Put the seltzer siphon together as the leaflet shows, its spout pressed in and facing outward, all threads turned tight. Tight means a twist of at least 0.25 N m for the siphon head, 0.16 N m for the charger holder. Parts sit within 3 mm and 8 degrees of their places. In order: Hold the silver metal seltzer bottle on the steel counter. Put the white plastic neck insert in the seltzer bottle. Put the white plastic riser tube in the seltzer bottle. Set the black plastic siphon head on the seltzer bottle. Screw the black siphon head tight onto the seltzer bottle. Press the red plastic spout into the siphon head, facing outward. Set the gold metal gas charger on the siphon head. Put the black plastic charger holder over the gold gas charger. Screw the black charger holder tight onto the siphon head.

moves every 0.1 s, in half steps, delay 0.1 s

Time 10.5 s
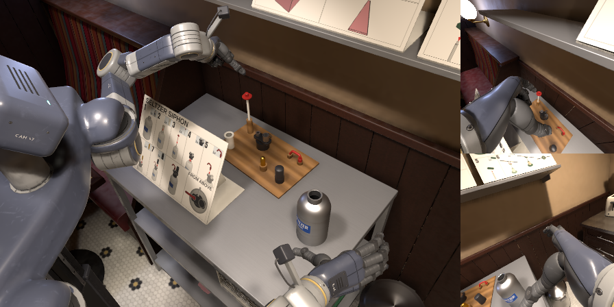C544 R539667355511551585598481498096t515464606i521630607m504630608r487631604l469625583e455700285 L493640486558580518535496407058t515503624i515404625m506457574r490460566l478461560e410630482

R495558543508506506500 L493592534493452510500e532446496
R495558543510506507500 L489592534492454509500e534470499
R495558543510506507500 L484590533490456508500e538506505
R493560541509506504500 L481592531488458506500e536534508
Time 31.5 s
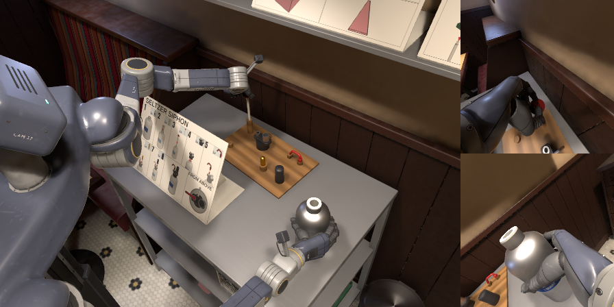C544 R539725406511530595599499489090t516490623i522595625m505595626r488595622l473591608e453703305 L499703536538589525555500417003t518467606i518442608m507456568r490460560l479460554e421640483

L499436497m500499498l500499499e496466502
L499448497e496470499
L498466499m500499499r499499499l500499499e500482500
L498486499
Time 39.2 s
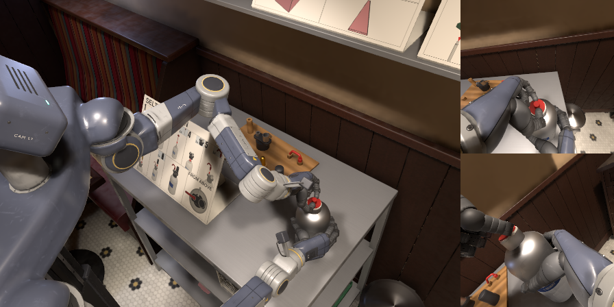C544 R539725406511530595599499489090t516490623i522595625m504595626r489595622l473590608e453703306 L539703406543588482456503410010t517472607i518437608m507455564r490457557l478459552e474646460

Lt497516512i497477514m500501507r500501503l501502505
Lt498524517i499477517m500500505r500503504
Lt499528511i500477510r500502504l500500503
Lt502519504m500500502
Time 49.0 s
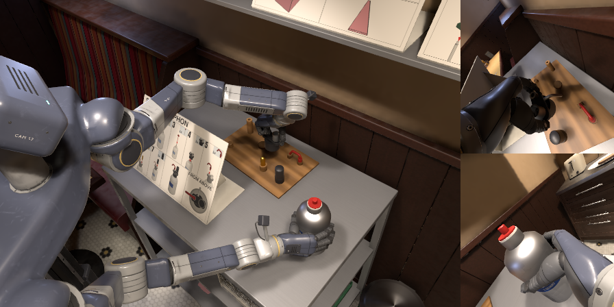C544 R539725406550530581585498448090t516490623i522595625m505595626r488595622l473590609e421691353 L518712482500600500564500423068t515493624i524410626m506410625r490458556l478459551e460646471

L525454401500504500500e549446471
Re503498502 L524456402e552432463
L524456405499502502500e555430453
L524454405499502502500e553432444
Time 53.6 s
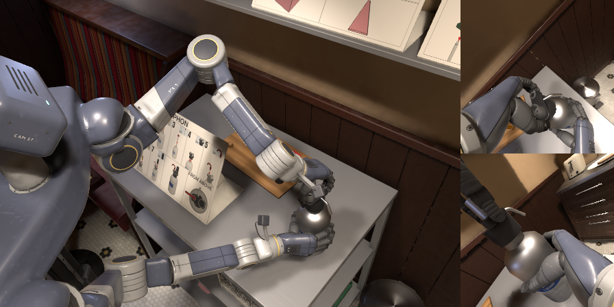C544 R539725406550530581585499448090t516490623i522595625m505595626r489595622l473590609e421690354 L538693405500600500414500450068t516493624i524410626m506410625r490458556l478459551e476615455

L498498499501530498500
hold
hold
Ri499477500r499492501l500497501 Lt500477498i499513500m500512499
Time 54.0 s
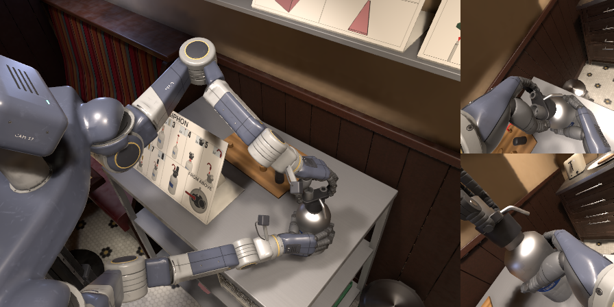C544 R539725406550530581585499448090t516490623i522595625m505595626r489595622l473590609e421690354 L538693406501600501403501475068t516493624i524410626m506410625r490458556l478459551e470620463

L501496498500500500500t500492500i499504500m500504500
L506486492499500502500t500501500i500499500m500499500
L513478485t500502500i500498500m500498500
L524476475t501502500i500496500m500496500
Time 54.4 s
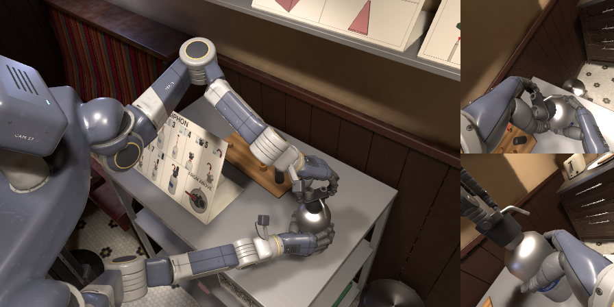C544 R539725406550530581585499448090t516490623i522595625m505595626r488595622l473590609e421690354 L538692405500600500403500475072t515496624i524409626m506409626r490458556l478459551e471620462

L535482471500500500500t501502500i500495500m500495500
L545490477t500513500i500491500m500489500r500500503l500501504
L548494490t499515499i500492500m500488500r500501504l500501503
L537498503i500493498m500492499r500502507l501502505
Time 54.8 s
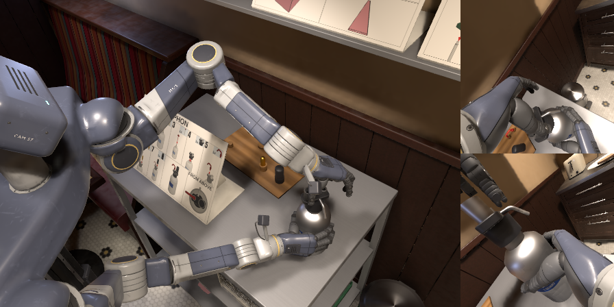C544 R539725406550530581585499448090t516490623i522595625m505595626r488595622l473590609e421690354 L547688400500600500403500475090t516505625i524399626m506399626r490458558l478459553e476620457

L520500514i500497499l500500503
L493500517500504500500r500499503l500500503e485492514
L470498518500510500500r500500502
L466498525501512498500r500500502l501500502
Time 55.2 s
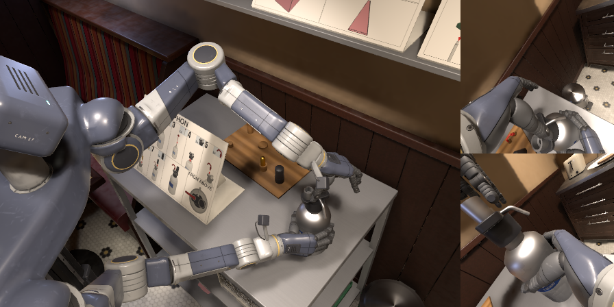C544 R539725406550530581585499448090t516490623i522595625m505595626r488595622l473590609e421690354 L549688403500600500403500477096t515512623i524397625m507394625r490459564l478460557e476621457

L477500533500512500500t499500500
L494500540500514500500t497500500
L510502538500514500500t496499500l500501501
L526502533500512500500r500501501
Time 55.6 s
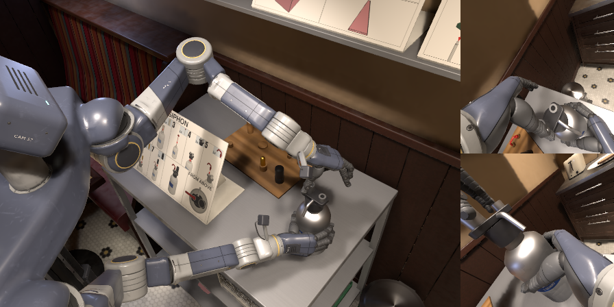C544 R539725406550530581585499448090t516490623i522595625m505595626r488595622l473590609e421690354 L546688410500600500401500487096t518513623i524397625m507394625r490459565l479460559e469620464

L538500522500512500500t496498500e503508499
L543500505500512500500t497497501e514506490
L545500487500514500500t499496501l501500500
L540500470500514500500
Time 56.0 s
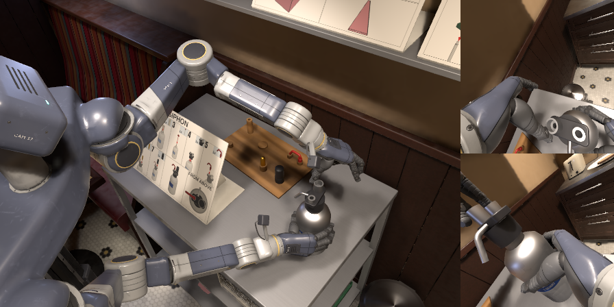C544 R539725406550530581585499448090t516490623i522595625m505595626r488595622l473590609e421690354 L554689414500600500400500496096t512513622i524397625m507394625r490460566l478461559e469622465

L531500458501512498500t502496501
L516500448501510498500t504498501
L501500442500512500500t505499501e523502477
Rr501493500 L484500445498512499500t506502500e512496486
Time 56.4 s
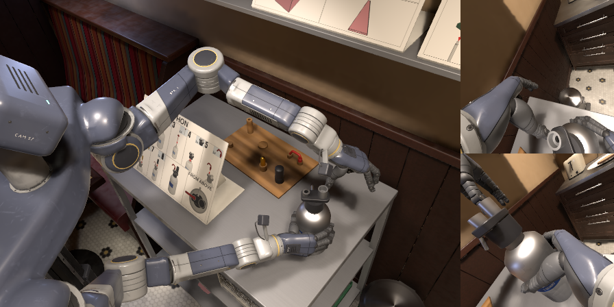C544 R539725406550530581585499447090t516490623i522595625m505595626r488595622l473590609e421690354 L560689405500600500400500506096t510507624i524397625m507394625r490460566l479461559e475625459

L469500454498512499500t507503499
L457500468500512500500t506504499
L454498483500510500500t503505498
L454500500500510500500t501506498
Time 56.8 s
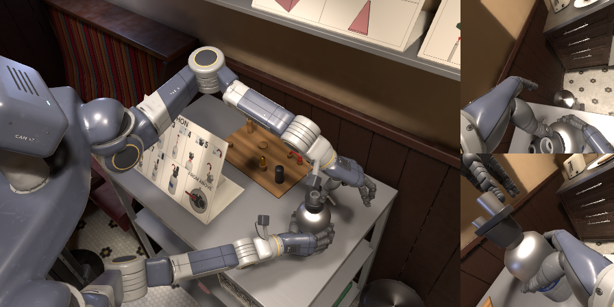C544 R539725406550530581585499448090t516490623i522595625m505595626r489595622l473590609e421690354 L553689396500600500401500516096t518507624i524397625m507394625r490460566l479461559e476624459

L456500514500512500500t500504498e468492529
L466500528500512500500t500502499
L479500537500512500500t499499500
L497500539500514500500t498498501
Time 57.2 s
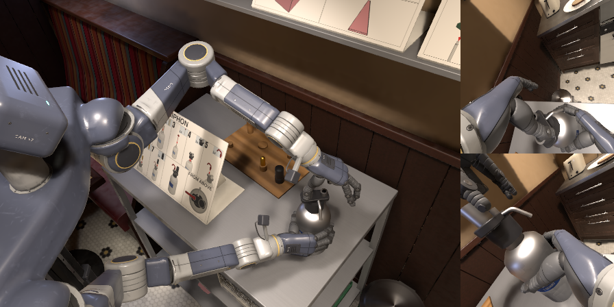C544 R539725406550530581585499448090t516490623i522595625m505595626r489595622l473590609e421690354 L545689400501600500403501524096t521509623i524397625m507394625r490460566l479461559e469623464

L513500538500514500500t496497501
L527500528502512501500t494497501
L539500517502512501500t493496501
L544500499500514500500t493497500
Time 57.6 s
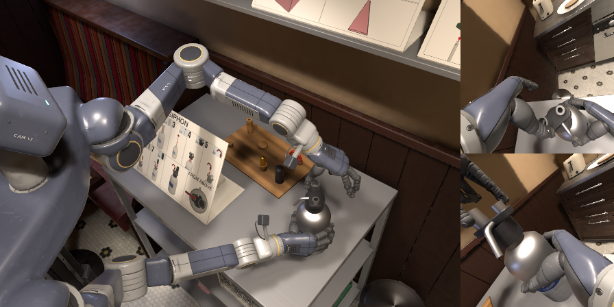C544 R539725406550530581585499447090t516490623i522595625m505595626r489595622l473590609e421690354 L549689408500600500406500533096t520509623i524397625m507394625r490460566l479461559e465626468

L542500485500514500500t494497500e529518479
L536500469500512500500t497498500e534508472
L526500455498512499500e536508469
L510500446500512500500t502499500
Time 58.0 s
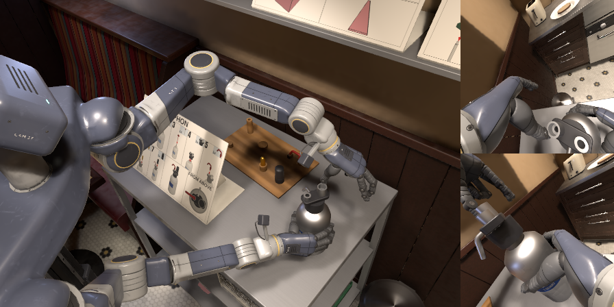C544 R539725406550530581585499447090t516490623i522595625m505595626r489595622l473590609e421690354 L558689404500600500409500542096t510508623i524397625m507394625r490460566l479461559e472630463

L494498445500512500500t504499500
L478498451500512500500t505500500
L464500461500510500500t506501501
Rr500492501 L453500473500510500500t506502501e486490513
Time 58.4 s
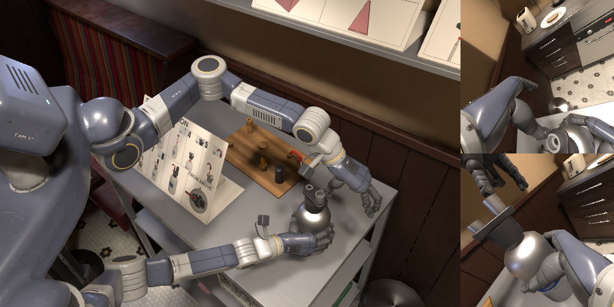C544 R539725406550530581585499448090t516490623i522595625m505595626r489595622l473590609e421690354 L556689393499600500414500551094t512505623i524397625m507394625r490460566l479461559e476631459

L450500487500512500500t505502500
L451500505500512500500t504503499
L456500521500512500500t503503499
L468502532500512500500
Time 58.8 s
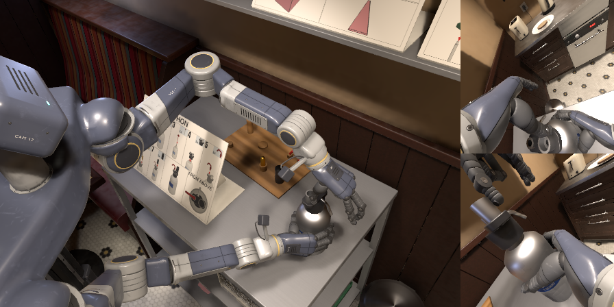C544 R539725406550530581585499448090t516490623i522595625m505595626r489595622l473590609e421690354 L545689392500600500419500559093t518504624i524397625m507394625r490460566l479461559e472630463

L481502538500512500500t499503500
L500500539500512500500t497502500
L514500536500512500500e495518507
L529500528500514500500t495501499e509514494
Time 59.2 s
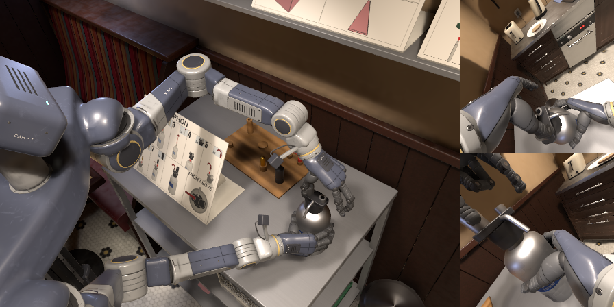C544 R539725406550530581585499448090t516490623i522595625m505595626r489595622l473590609e421690354 L543690400500600500425500566096t521507624i524397625m507394625r490460566l479461559e466634468

L539500515500514500500t494500500
L541500497500512500500t493499500
L540498481500512500500
L531498466500514500500t496496500
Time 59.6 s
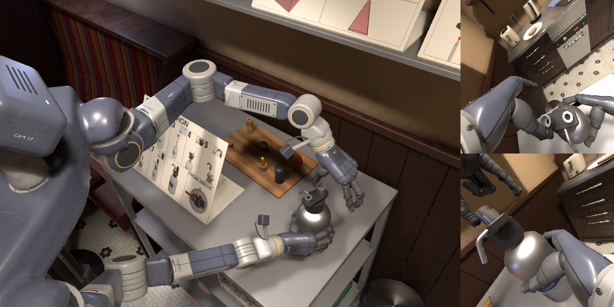C544 R539725406550530581585499447090t516490623i522595625m505595626r489595622l473590609e421690354 L551690402500600500431500573096t515509623i524397625m507394625r490460566l479461559e469637466

L521500456500512500500
L505500457500512500500t500497501
L492500465501512498500t502498501e515496486
L490500476t504499501
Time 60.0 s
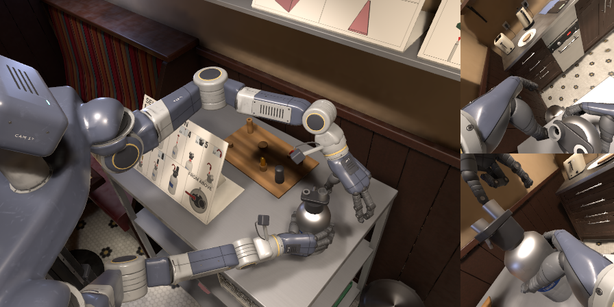C544 R539725406550530581585499448090t516490623i522595625m505595626r489595622l473590609e421690354 L554690394500600500439500579096t511507623i524397625m507394625r490460566l479461559e476639459

L492500487t505499501
L496498492t505500500
L498498499t506501500
L505498518
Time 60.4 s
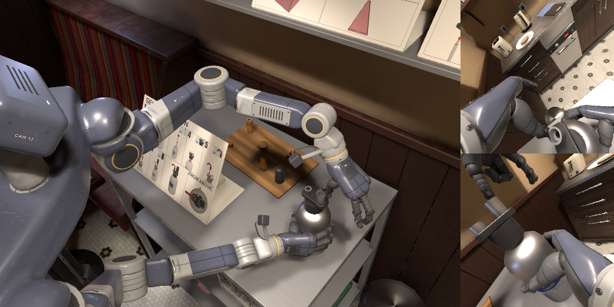C544 R539725406550530581585499448090t516490623i522595625m505595626r489595622l473590609e421690354 L553690392500600500441500580094t513505624i524397625m507394625r490460566l479461559e477638459

L507498539t505502500
L495498553t503503500
L477500557t499505500
L459500549t497504499e457502538
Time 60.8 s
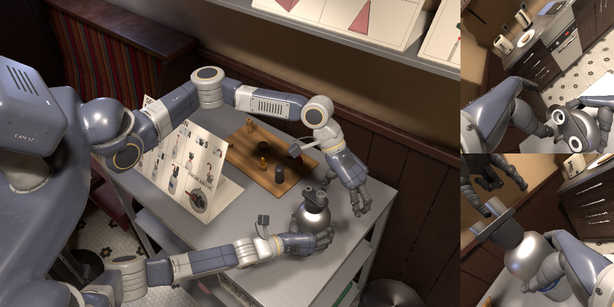C544 R539725406550530581585499448090t516490623i522595625m505595626r489595622l473590609e421690354 L553690401500600500440500580096t518507624i524397625m507394625r490460566l479461559e474640461

L444502535e454494539
L444506515t499500500
L450512499
L470508494
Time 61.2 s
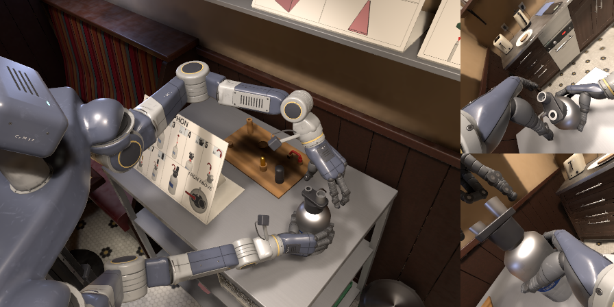C544 R539725406550530581585499448090t516490623i522595625m505595626r489595622l473590609e421690354 L542691407501600500440501580096t515511623i524397625m507394625r490460566l479461559e464640470

hold
hold
hold
L493510495
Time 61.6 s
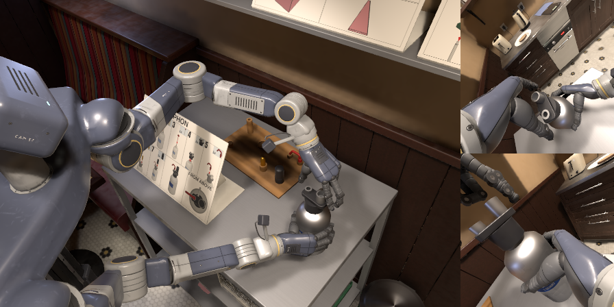C544 R539725406550530581585499448090t516490623i522595625m505595626r489595622l473590609e421690354 L540692407501600500440500580096t515511623i524397625m507394625r490460566l479461559e461640471

L487520494
L491516496
hold
hold
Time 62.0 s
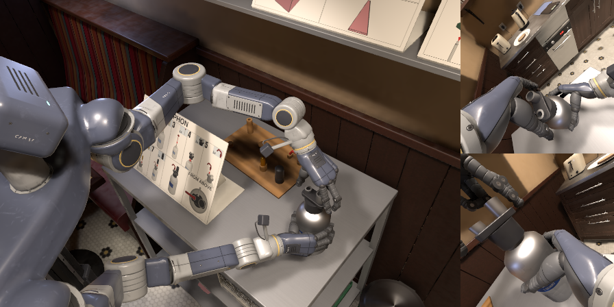C544 R539725406550530581585499448090t516490623i522595625m505595626r489595622l473590609e421690354 L538695406500600500440500580096t515511623i524397625m507394625r490460566l479461559e460642472

hold
L498498496500494500500t500492501i500507500m500509500
L499498494500488500500t500488501i500511500m500513500
L501498496500490500500t500487500i500511499m500513500
Lt499490500i500511500m500513501
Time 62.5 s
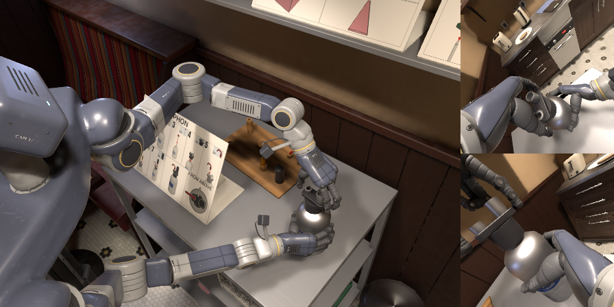C544 R539725406550530581585499448090t516490623i522595625m505595626r489595622l473590609e421690354 L538695406500600500438500578090t516506625i524402626m506400625r490460566l479461559e460641472

Lt499495500i500506500m500505500
Lt500499500i500501500m500501500
Lt501484500i499506500m500505499r500500498l500500499
L498498499500502500500t501470497i499513500m500512498r500500497l500500497
L498498499500516500500t502460493i499519499m499518497
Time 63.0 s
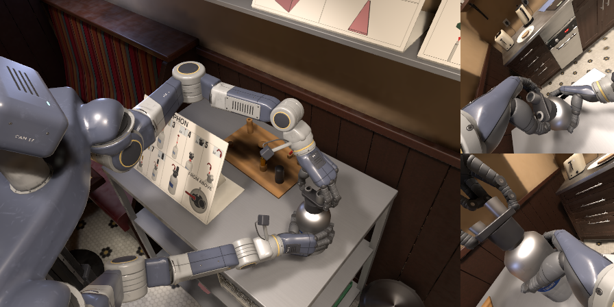C544 R539725406550530581585499448090t516490623i522595625m505595626r489595622l473590609e421690354 L538695406500600500435500576070t515496624i524412625m506411625r490460566l479461559e460641472

Rt496544502i499476500r499493500 L499498497500532500500i499520499r500500497l501499497e515514489
L499500497500546500500t502462493i499521498m500519497r500500497
L499500497500554500500t501462493r500500497l501499498
L499498497500558500500t501464494i498520499m500518497r500500497l500500498e539508471
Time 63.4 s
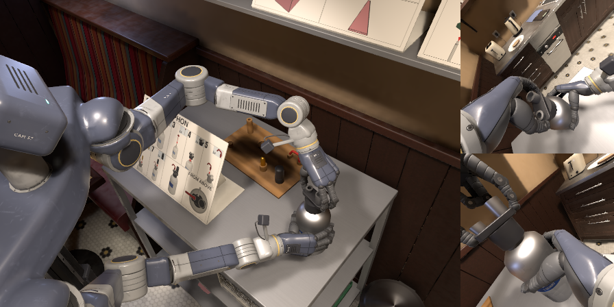C544 R539725406550530581585499448090t516490623i522595625m505595626r488595622l473590609e421690354 L538695406500600500454500589067t516494624i524412625m506412625r490460562l479460555e463644470

L499498497500558500500t500466495i498518499m500516498l500500498
L499500497500552500500t500468495i499517499m500515498r500499497l500500498
L497500498500544500500t498469496m500514498l500499498
L497498498500536500500t496470496i500516499r500499498
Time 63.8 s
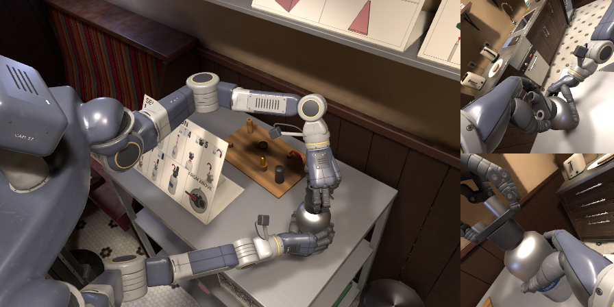C544 R539725406550530581585499447090t516490623i522595625m505595626r488595622l473590609e421690354 L538695406500600499489501599067t518494625i523412625m506412625r490460559l479460553e471646463

Rr500492501 L497498498502526501500t494470496m501513498r500499499l500499499
L497498498500514500500t492471496l500499499
L497498498500506500500
Lt490472496i500515499m503512498r500499499
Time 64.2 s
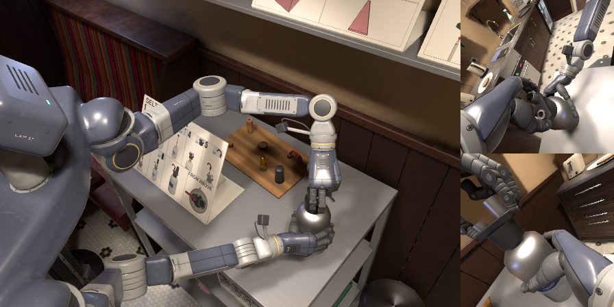C544 R539726406551530581585498447090t517490623i522595625m505595626r488595622l473590609e421689354 L538695406500600500511500599067t521494625i523412625m504413625r490459557l478459551e474646460

Lt490473497i500514500
Lt489473497r500499499
Lt489474497r499499499
Lt494480498i500510500m501509499r500499500
L499498497500496500500t497493500i500503500m500503500r500500501
L499498497500490500500t501501500i500499500m500499500r500501500
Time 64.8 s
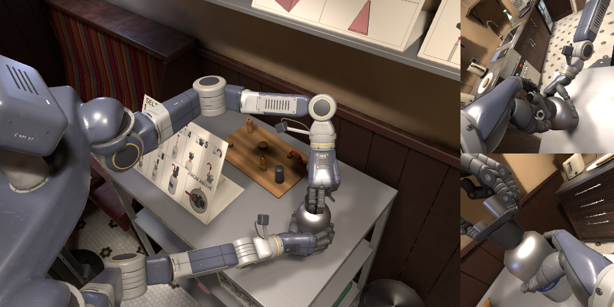C544 R539726406551530580585498447090t517490623i522595625m505595626r488595622l473590609e421689355 L538695406500600500511500599067t519495624i524413625m505412625r490457556l478458551e474646460

L500496500500492500500t501502500i500497500m500498500e497494505
L500492500501496498500t501502500i500496500m500497500
L499476497t500503500i499496500m500496500
L498456499500498500500t498507500i499493500m500492500r500502503l500502504
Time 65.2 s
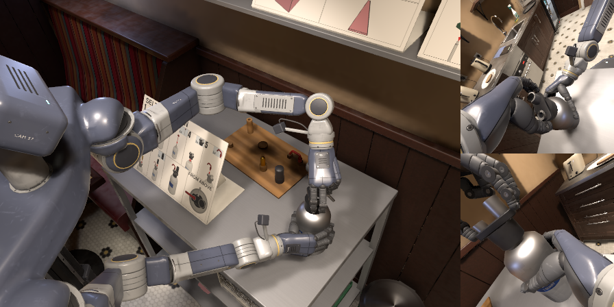C544 R539726406551530581585498447090t517490623i522595625m505595626r488595622l473590609e421689354 L538693406500600500505500600074t520498624i524409625m505409625r490458556l478458551e473645461

L498432503500496500500t497506500i500494500m501494500r500501506l500501503e502464504
Rt494544502r500493500 L498420510500490500500t497503500r500501505l501502506e496456509
L499444533500470500500t497500500l501500503e472472527
L502482557499452502500r500500502l500500503e450490541
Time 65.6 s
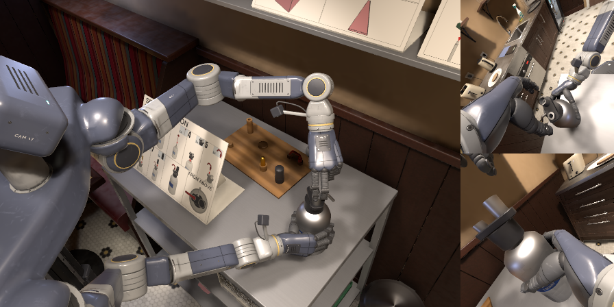C544 R539726406551530581585498447090t517490623i522595625m505595626r488595622l473590609e421689354 L538679408501600500498500600087t517504624i524402625m506403625r490460561l478460556e472638463

L502512572499442502500r500500502l500500502
L502530572500440500500r500500502
L501536569500442500500r500500502
L501536569500442500500r500500502l501500501e443508529
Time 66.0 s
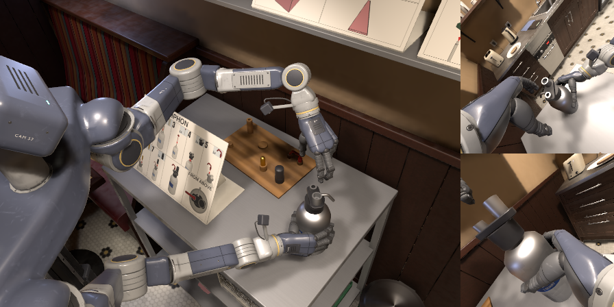C544 R539726406551530581585499447090t516490623i522595625m505595626r488595622l473590609e421690354 L539682423500600499455501590086t515504624i524402625m506403625r490460564l478460558e460638472

L501534569502442501500r500500502e443496526
L501534569501442498500e452496520
L500534570501440498500l500501501
L500534570500440500500
